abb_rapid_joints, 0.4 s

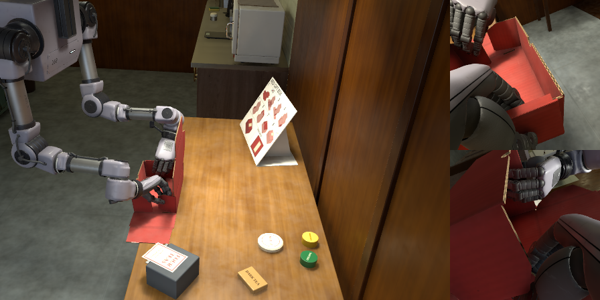R joints -3 1 94 63 -63 -113, 463 -107 832, 58 27 -77, -1 95 32, 2, tips 14 36 124, 21 52 125, 5 53 124, -12 55 121, -29 50 109. L joints 5 -11 90 27 -99 -66, 367 97 819, -29 -1 -96, -22 97 5, 4, tips 15 -39 122, 21 -56 124, 5 -58 124, -12 -63 121, -31 -61 109. Torso joints 560. Base. Camera 878 -1340 1763, -14 86 -49, 98 19 5
T_ROB_R: MoveAbsJ [-2.7,1.4,93.6,62.7,-63.4,-112.9], vmax, fine, tool0;
T_ROB_R: g_MoveTo 2.1;
T_ROB_R: Set_thumb [14.4,35.6,123.5];
T_ROB_R: Set_index [20.8,51.9,124.7];
T_ROB_R: Set_middle [5.0,53.4,124.3];
T_ROB_R: Set_ring [-11.5,55.3,121.1];
T_ROB_R: Set_little [-28.7,50.0,109.4];
T_ROB_L: MoveAbsJ [5.1,-10.6,89.7,26.7,-99.3,-66.3], vmax, fine, tool0;
T_ROB_L: g_MoveTo 3.6;
T_ROB_L: Set_thumb [15.0,-38.7,122.2];
T_ROB_L: Set_index [21.3,-56.5,124.0];
T_ROB_L: Set_middle [5.0,-58.2,124.0];
T_ROB_L: Set_ring [-12.2,-62.9,120.6];
T_ROB_L: Set_little [-30.9,-60.6,109.2];
Set_torso [560.3];
Set_base [0.0,0.0,0.0];

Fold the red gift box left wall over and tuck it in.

T_ROB_R: MoveAbsJ [-2.7,1.5,93.5,62.9,-63.5,-112.9], vmax, fine, tool0;
T_ROB_R: g_MoveTo 28.5;
T_ROB_R: Set_thumb [15.8,20.5,123.5];
T_ROB_R: Set_index [22.0,68.5,124.9];
T_ROB_R: Set_middle [5.0,67.5,124.8];
T_ROB_R: Set_ring [-12.7,67.8,121.1];
T_ROB_R: Set_little [-32.6,68.4,109.9];
T_ROB_L: MoveAbsJ [5.1,-10.7,89.4,26.5,-99.1,-66.4], vmax, fine, tool0;
T_ROB_L: g_MoveTo 0.1;
T_ROB_L: Set_thumb [18.0,-69.3,106.7];
T_ROB_L: Set_index [19.8,-38.0,115.7];
T_ROB_L: Set_middle [5.0,-46.7,118.6];
T_ROB_L: Set_ring [-12.1,-58.9,119.6];
T_ROB_L: Set_little [-31.9,-57.7,108.3];
